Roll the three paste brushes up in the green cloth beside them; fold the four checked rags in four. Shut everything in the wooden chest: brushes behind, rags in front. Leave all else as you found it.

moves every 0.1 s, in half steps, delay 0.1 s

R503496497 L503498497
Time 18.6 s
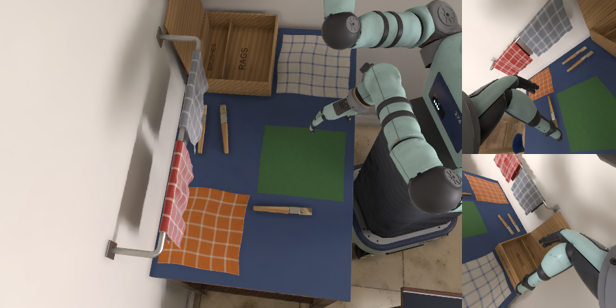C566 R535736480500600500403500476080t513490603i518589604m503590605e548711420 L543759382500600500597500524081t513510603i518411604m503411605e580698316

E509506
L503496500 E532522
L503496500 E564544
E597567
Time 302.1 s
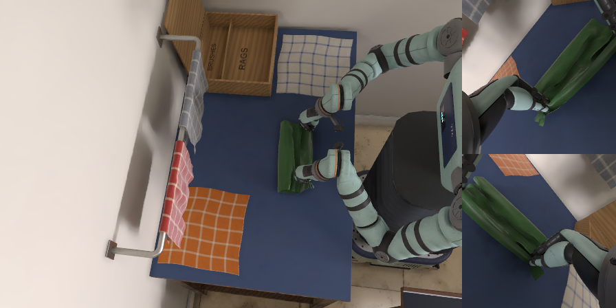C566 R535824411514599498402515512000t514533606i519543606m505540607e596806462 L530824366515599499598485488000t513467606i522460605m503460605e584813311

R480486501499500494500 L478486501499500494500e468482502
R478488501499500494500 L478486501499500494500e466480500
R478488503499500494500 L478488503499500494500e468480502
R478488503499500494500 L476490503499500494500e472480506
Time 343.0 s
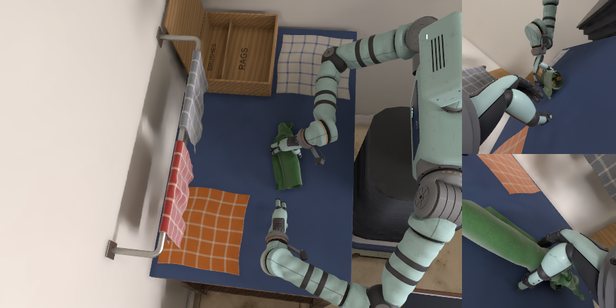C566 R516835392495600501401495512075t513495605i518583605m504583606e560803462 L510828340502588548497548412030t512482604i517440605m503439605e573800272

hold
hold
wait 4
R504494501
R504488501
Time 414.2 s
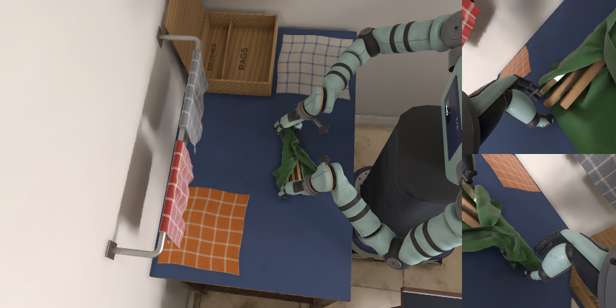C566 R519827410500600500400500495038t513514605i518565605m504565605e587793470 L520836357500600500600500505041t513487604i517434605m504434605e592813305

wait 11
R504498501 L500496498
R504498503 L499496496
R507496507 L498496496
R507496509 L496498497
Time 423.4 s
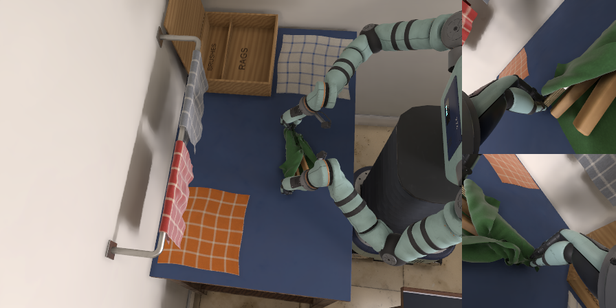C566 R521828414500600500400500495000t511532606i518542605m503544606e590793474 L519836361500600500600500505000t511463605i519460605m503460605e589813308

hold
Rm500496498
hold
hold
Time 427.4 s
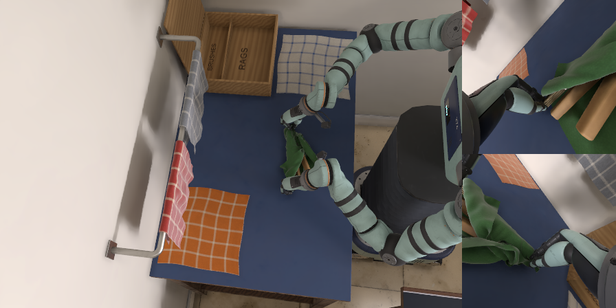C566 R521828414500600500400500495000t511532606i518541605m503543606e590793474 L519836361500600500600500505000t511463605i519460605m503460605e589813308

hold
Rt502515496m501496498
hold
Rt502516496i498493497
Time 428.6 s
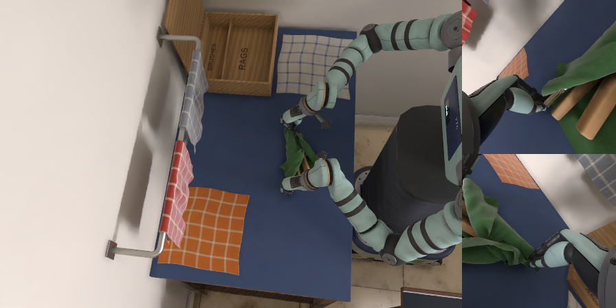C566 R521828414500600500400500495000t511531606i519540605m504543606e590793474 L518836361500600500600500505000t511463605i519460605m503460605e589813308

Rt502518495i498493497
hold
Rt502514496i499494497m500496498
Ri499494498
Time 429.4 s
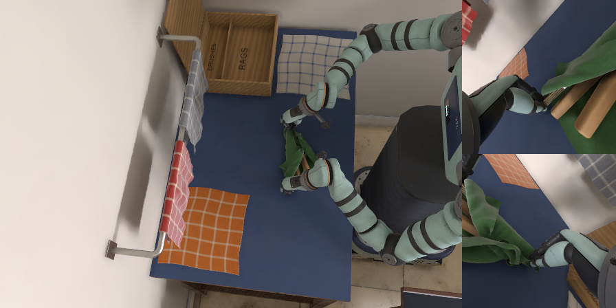C566 R521828414500600500400500495000t511532606i518542605m503544606e590793474 L519836361500600500600500505000t512465605i518457606m504458606e589813308

Lt501495498i499505498m500502499
L501494496t501502500i500497500m500495500
L503492492t501510500i500489501m500490501
L502492488t501513499i501484500m500488500
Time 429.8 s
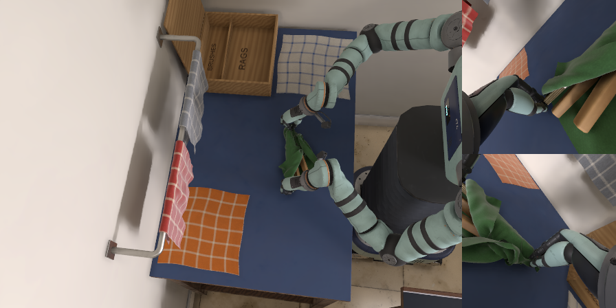C566 R521828414500600500400500495000t511532606i518542605m503543606e590793474 L519835360500600500600500505000t512467605i518456606m503454606e589813307

Ri499493497 L504488487t501510499i500489499m500489499
Rm501495498 L507480489500498502500i500493499m500493499
Rt502515496 L507474495501496506500
L508470503499496508500
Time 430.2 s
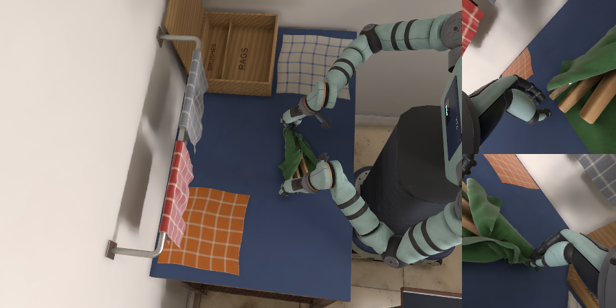C566 R521828414500600500400500495000t511533606i518542605m503544606e590793474 L519832358497600500600503507020t513477604i518445605m503444605e590813306

L511470507499496506500
Ri499492497 L511472511499494506500
L514476512499496506500
Rt502515496 L514482518501498504500
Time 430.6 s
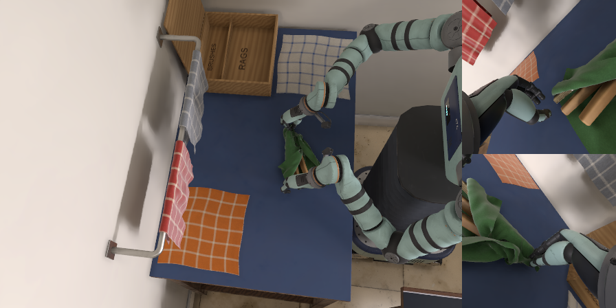C566 R521828414500600500400500495000t511533606i518542605m503544607e590793474 L522826360492600499599508510021t513477604i518444605m503444605e592814310

L515490522500498502500
Rt502516496i499492497 L517496526e500500516
L517498526e500500514
Rm500494497 L515500524e498500512
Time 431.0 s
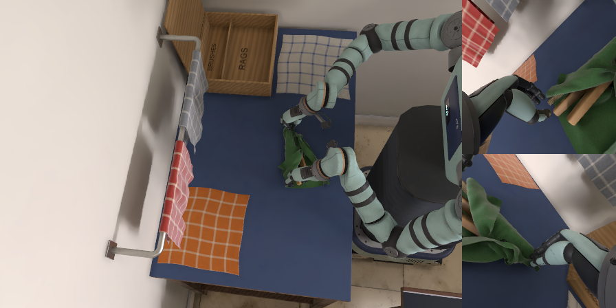C566 R521828414500600500400500495000t511533606i519542605m503544607e590793474 L525825366491600499599509511021t513477604i518444605m503444605e592815314

Rt502517495i498492496 L515504522e495498507
L510504515
Ri498491496 L507508507
Rt503517495 L504510503
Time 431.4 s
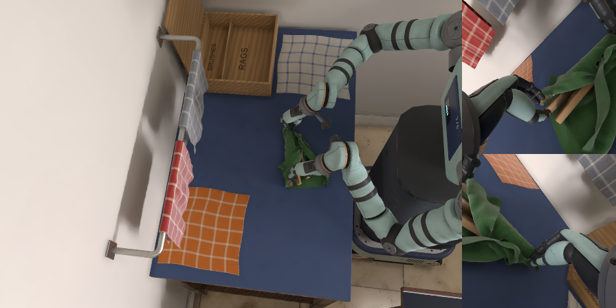C566 R521828414500600500400500495000t511533606i517543605m502544607e590793474 L527827369492600499599508511021t513477604i518444605m503444605e592815315

L502512500
Rt503515496i500491497 L502512500
L502512500
Rt503516495 L502512500
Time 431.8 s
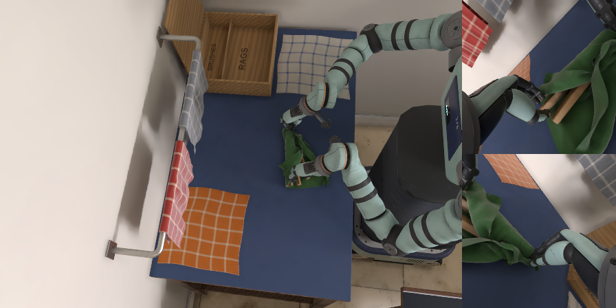C566 R521828414500600500400500495000t511533606i519542605m502544606e590793474 L527830369492600499599508511021t513477604i518444605m503444605e593815314

L502508500
Rt502517495 L502504498
Ri498492496 L502502498
hold
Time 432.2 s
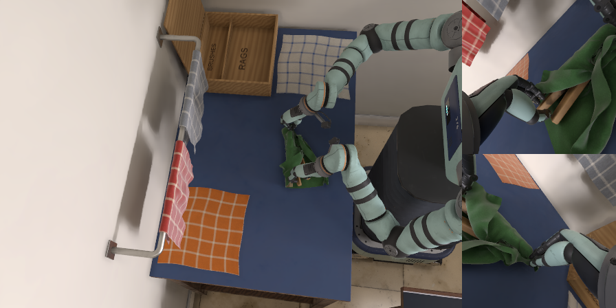C566 R521828414500600500400500495000t511533606i519541605m503543606e590793474 L527832369492600499599508511021t513477604i518444605m503444605e593815313

Ri498491496
Rt502517495
hold
Rt502518494
hold
Ri497490496
Rm501493497
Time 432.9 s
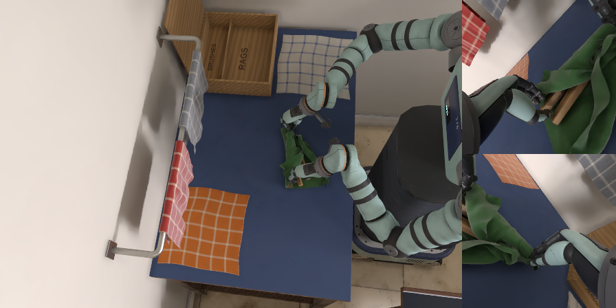C566 R521828414500600500400500495000t512533606i519542605m503544606e590793474 L527832369492600499599508511021t513477604i518444605m503444605e593815313

Rt502519494 Lt500499500i500501500m500502500
Lt500496500i500504500m500504500
Ri499490496 Lm500504500
Li500504500m500505500
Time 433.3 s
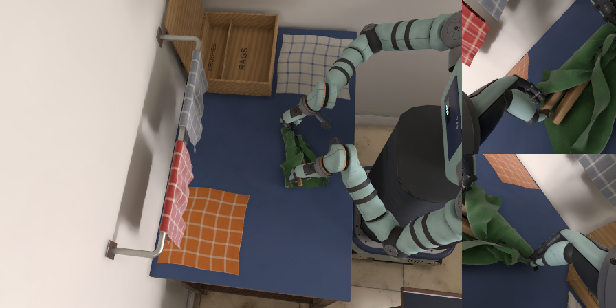C566 R521828414500600500400500495000t511533606i518542605m502543607e590793474 L527832369492600499599508511016t513475604i518446605m503446605e593815313

Lt500497500i500504500m500505500
Li500504500m500505500
Lt500497500i500504500m500505500
Lt500497500i500505500m500505500
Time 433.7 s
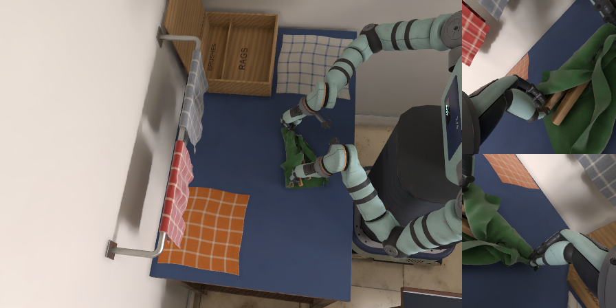C566 R521828414500600500400500495000t512533606i520541605m502543607e590793474 L527832369492600499599508511008t513472604i518451605m503452605e593815313

Lt500497500i500505500m500505500
Lt500497500i500505500m500505500
Lt500497500i500505499m500505500
Lt499497500i500505499m500505500
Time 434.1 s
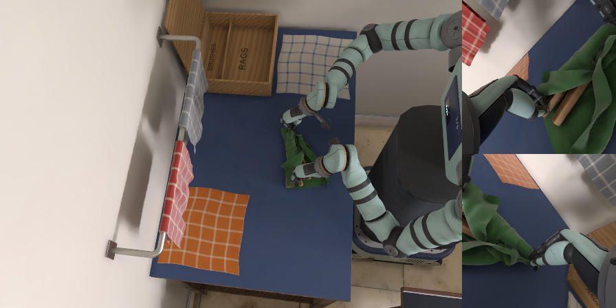C566 R521828414500600500400500495000t512533606i520541605m502543607e590793474 L527832369492600499599508511000t513469604i518456606m503458605e593815313

Lt499496500i500504499
Lt500501500i499504499
Lt501495499i499503499m500502499
Lt501489496i499506497m501504497
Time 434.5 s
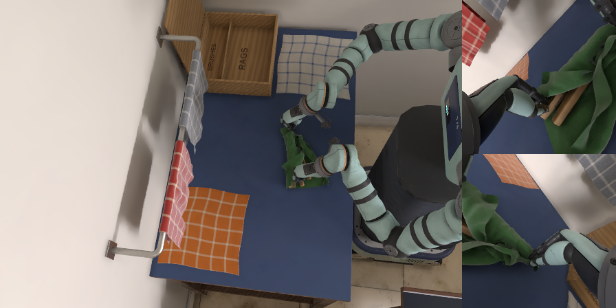C566 R521828414500600500400500495000t512533606i520541605m502543607e590793474 L527832369492600499599508511000t513469605i518460605m503461606e593815313

Lt502484494i499508496m501505497
Lm500501498
Li498507497
hold
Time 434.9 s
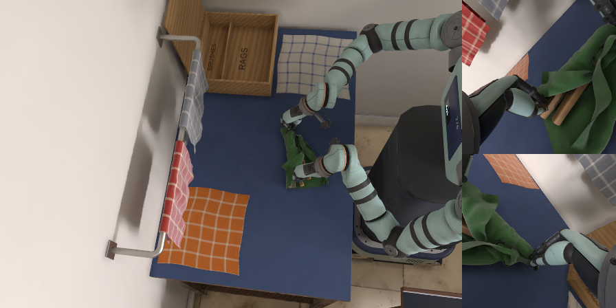C566 R521828414500600500400500495000t512533606i520541605m502543607e590793474 L527832369492600499599508511000t512464604i519460605m503461604e593815313

Lt502488496
hold
Lt502490497
Lt502489495
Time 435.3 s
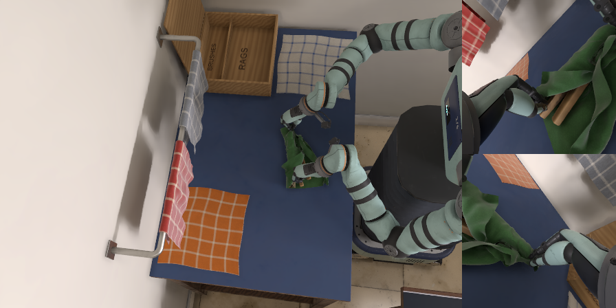C566 R521828414500600500400500495000t512533606i520541605m502543607e590793474 L527832369492600499599508511000t512464604i517458605m503461604e593815313

Lt502489495
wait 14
Lt502490496
Lt502489496
Lt502490496
Lt502489496
hold
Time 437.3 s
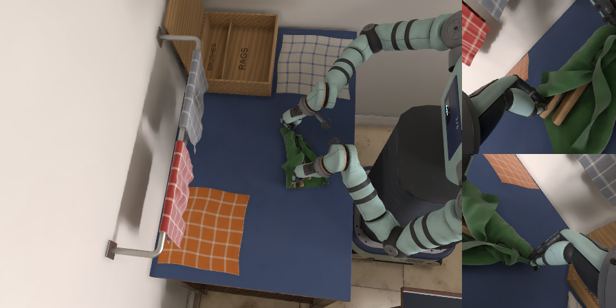C566 R521828414500600500400500495000t512533606i520541605m502543607e590793474 L527832369492600499599508511000t512464604i517459605m503461604e593815313

Lt502490496
Lt502489496
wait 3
Lt501498499i500503499m500499500
Lt501500499i500502499
hold
Lt501495498i500505498m501505499
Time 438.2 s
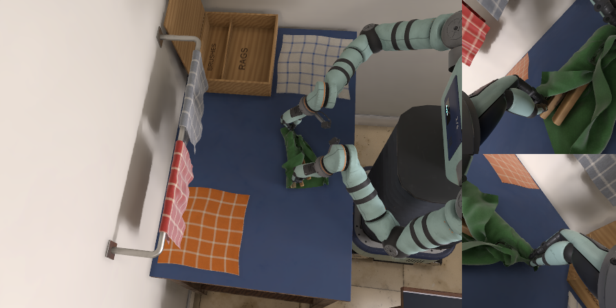C566 R521828414500600500400500495000t512533606i520541605m502543607e590793474 L527832369492600499599508511000t512466604i518458605m503459604e593815313

hold
hold
Lt501494499i499505498
Lm500503499
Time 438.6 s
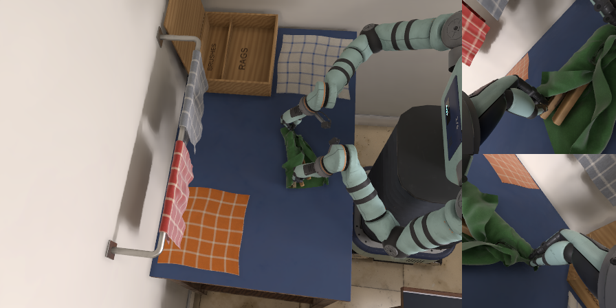C566 R521828414500600500400500495000t512533606i520541605m502543607e590793474 L527832369492600499599508511000t512466604i518459605m504462605e593815313

hold
hold
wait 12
L504496501500498500500i499504499m500502499
L507494505500494500500t501500499i500498500m500496500
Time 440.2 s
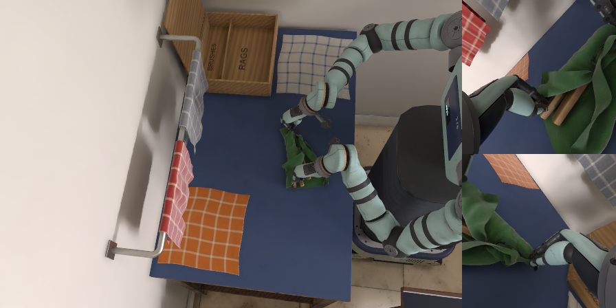C566 R521828414500600500400500495000t512533606i520541605m502543607e590793474 L527832369492600499599508511000t512465604i518459605m503462605e593815314

L511492509502488498500t501509500i500488502m499487501e497502521
L515488510501484496500t501514500i501484500m500482500e495500527
L518488512499482494500t500514501i500484500m501487500e505502538
L518490514499482496500t500508500i499492499m501490499
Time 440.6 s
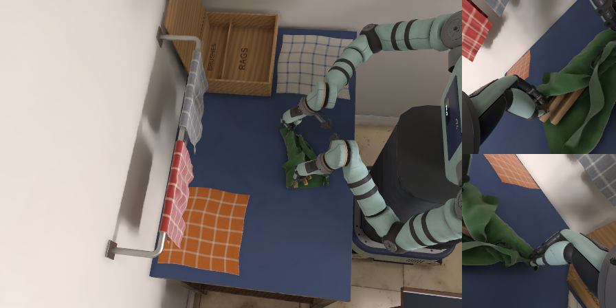C566 R521828414500600500400500495000t512533606i520541605m502543607e590793474 L530830372495600499597505522019t513477604i518445606m503446605e594816320

L518496512502486498500m500495500
L515502510502492498500t500501500m500497500
L511504507
L506504503
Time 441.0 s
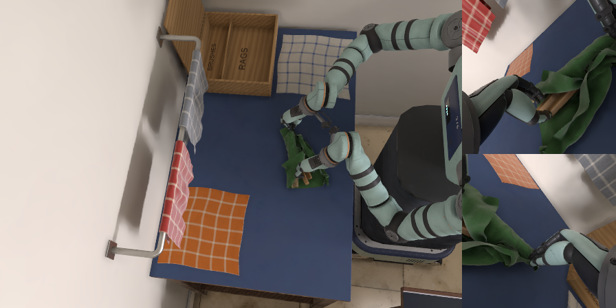C566 R521828414500600500400500495000t512533606i520541605m502543607e590793474 L533831374497600499596503529026t513480604i517442605m504442605e597817325

hold
hold
hold
hold
hold
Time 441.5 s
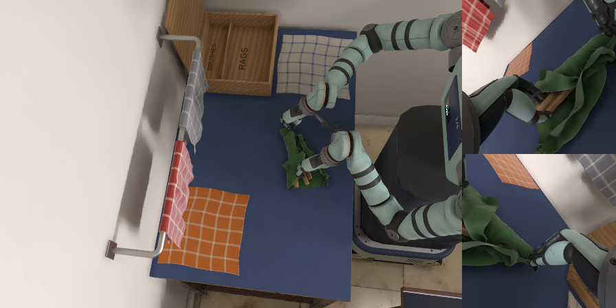C566 R521828414500600500400500495000t512533606i520541605m502543607e590793474 L533831375497600499596503529026t513480604i517442605m504442605e597817325

hold
hold
hold
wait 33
L499496494500504500500
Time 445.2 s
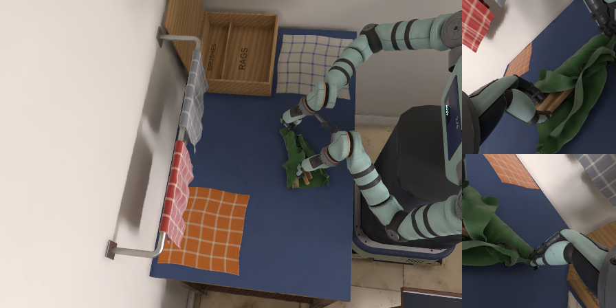C566 R521828414500600500400500495000t512533606i520541605m502543607e590793474 L533831375497600499596503529026t513480604i517442605m504442605e597817325

L498496488500508500500
L495496480498514502500
L493496477500518502500e474490443
L493498475500518502500e472486439
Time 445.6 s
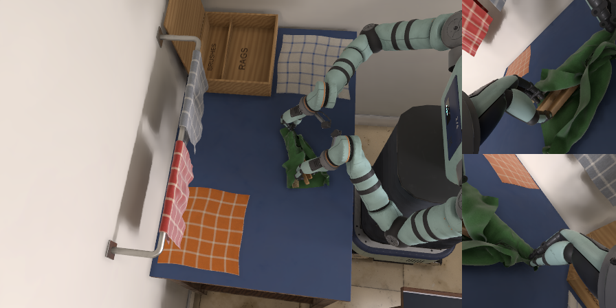C566 R521828414500600500400500495000t512533606i520541605m502543607e590793474 L532831371496600499598504519026t513480604i517442605m504442605e594816317

L493500477500516502500e481486448
L496506484500512500500
L499510492500506500500
L501512496
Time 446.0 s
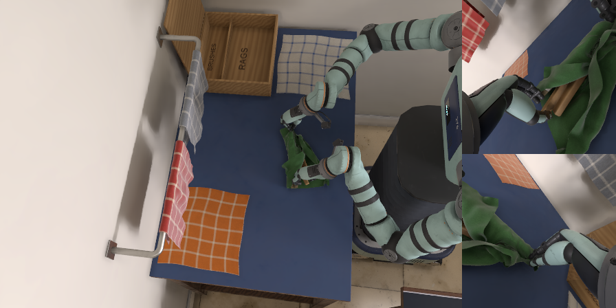C566 R521828414500600500400500495000t512533606i520541605m502543607e590793474 L531833367495600499599505510026t513480604i517442605m504442605e592814309

L502510500
L502508500
L502506500
hold
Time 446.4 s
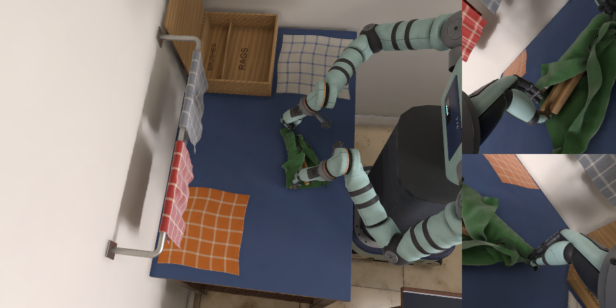C566 R521828414500600500400500495000t512533606i520541605m502543607e590793474 L531835367495600499599505511026t513480604i517442605m504442605e592814308

hold
Lm500499500
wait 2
Lm500499501
hold
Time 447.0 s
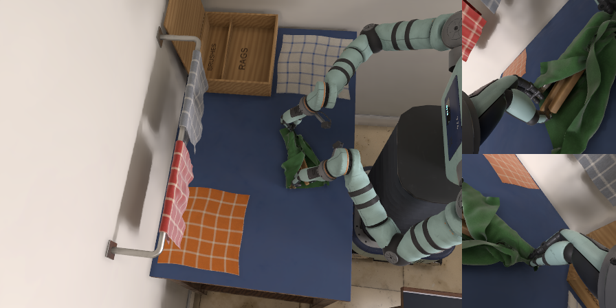C566 R521828414500600500400500495000t512533606i520541605m502543607e590793474 L531835367494600499599506511026t513480604i517442605m504442605e592814308

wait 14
Lm500499500
hold
hold
hold
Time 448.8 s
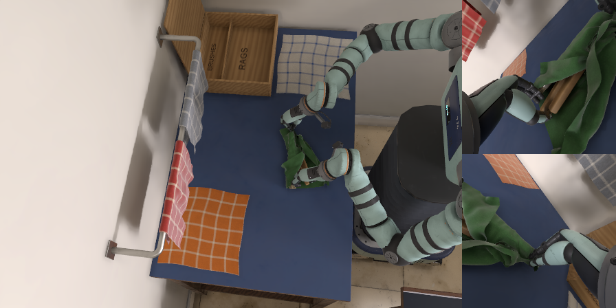C566 R521828414500600500400500495000t512533606i520541605m502543607e590793474 L531835367495600499599506511026t513480604i517442605m503441605e592814308

L500498500
hold
hold
hold
Lm500501500
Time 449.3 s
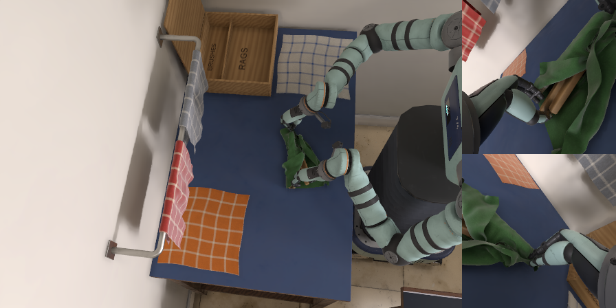C566 R521828414500600500400500495000t512533606i520541605m502543607e590793474 L530835367495600499599505511026t513480605i517442605m503440605e592814308

hold
hold
hold
hold
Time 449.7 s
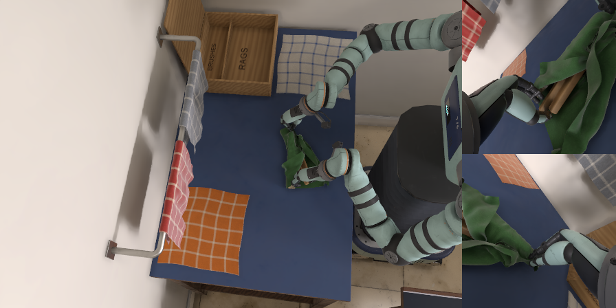C566 R521828414500600500400500495000t512533606i520541605m502543607e590793474 L530835367495600499599505511026t513480604i517442605m503441605e592814308

hold
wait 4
L504498501500496500500t500495500i500505500m500505500
L504500503500494500500
L502498502500496500500t500495500i500505500m500505500
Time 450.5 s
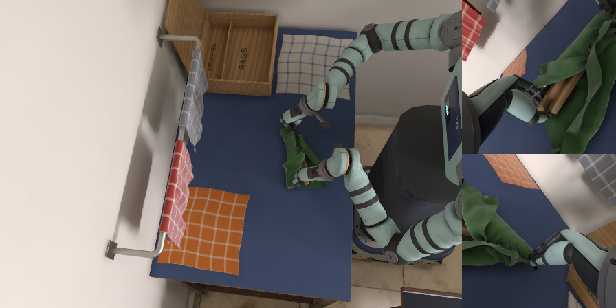C566 R521828414500600500400500495000t512533606i520541605m502543607e590793474 L531836368495600499599505512022t513478605i517444605m503444605e593814309

L502496500500498500500t500495500i500505500m500505500
Lt501495500i500505500m500505500
Lt501495500i500505500m500505500
Lt501495500i500506500m500506500
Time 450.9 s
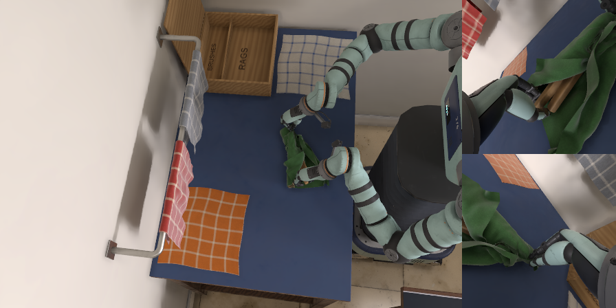C566 R521828414500600500400500495000t511533606i520541605m502543607e590793474 L531836368495600499599505514011t512473605i517450606m503450605e593815310

Lt500499500i501500500m500506500
Lm500506499
Lt501494498i500505498m500501499
Lt502489497i499509497m500501498
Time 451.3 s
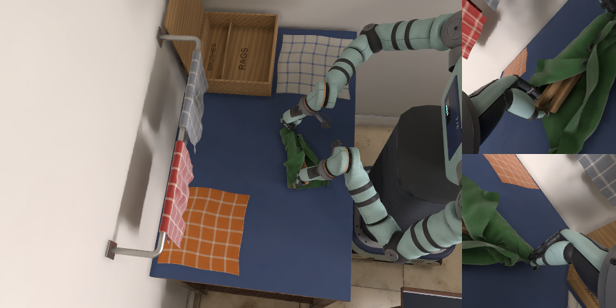C566 R521828414500600500400500495000t511533606i520541605m502543607e590793474 L531836368495600499599505514006t512472605i518451606m503456605e593815310

Lt502489497i499509498
Lt501494499i500505499
hold
hold
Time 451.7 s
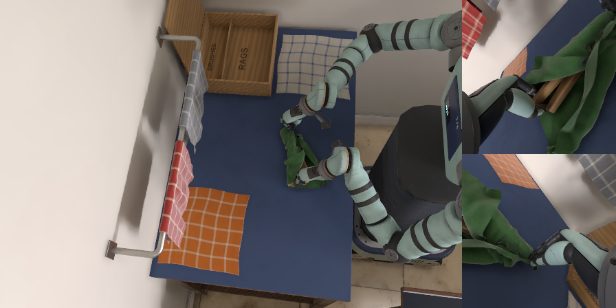C566 R521828414500600500400500495000t511533606i519541605m502543607e590793474 L531835368495600499599505514000t512466604i518456605m503456604e593815310

Li500503499
Lt501497499m500500501
hold
L502498500
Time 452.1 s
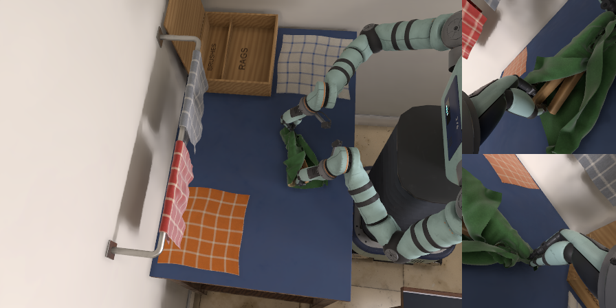C566 R521828414500600500400500495000t511533606i519540605m502543607e590793474 L531835368495600499599505514000t513466604i518456605m503456605e593815310

hold
hold
hold
hold
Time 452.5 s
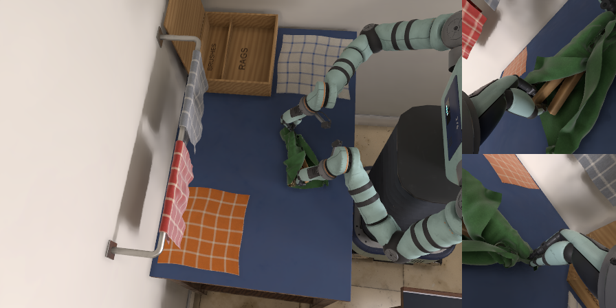C566 R521828414500600500400500495000t511533606i519541605m502543607e590793474 L531836368495600499599505514000t513466603i518456605m503456605e593815310

hold
hold
hold
hold
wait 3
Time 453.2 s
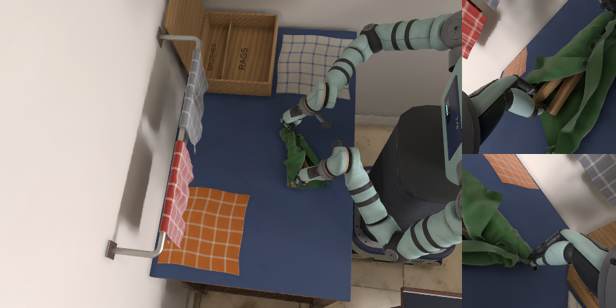C566 R521828414500600500400500495000t511533606i519540605m502543607e590793474 L531836368495600499599505514000t513466603i518456605m503456605e593815310

hold
hold
hold
Lt500498499
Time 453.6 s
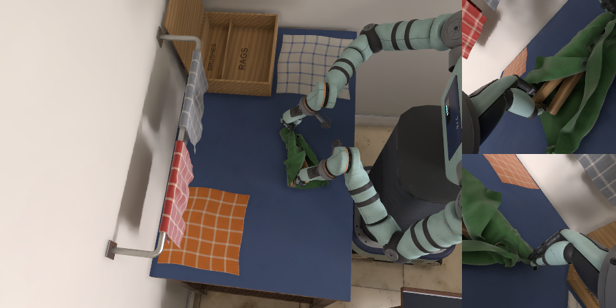C566 R521828414500600500400500495000t511533606i519541605m502543607e590793474 L531836368495600499599505514000t513466603i518456605m503456605e593815310

hold
hold
hold
hold
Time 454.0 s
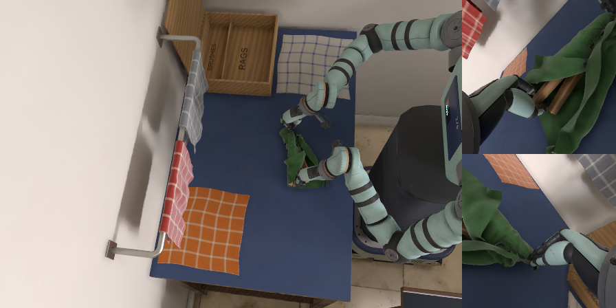C566 R521828414500600500400500495000t511533606i520541605m502543607e590793474 L531836368495600499599505514000t513466603i518456605m503456605e593815310

hold
hold
hold
hold
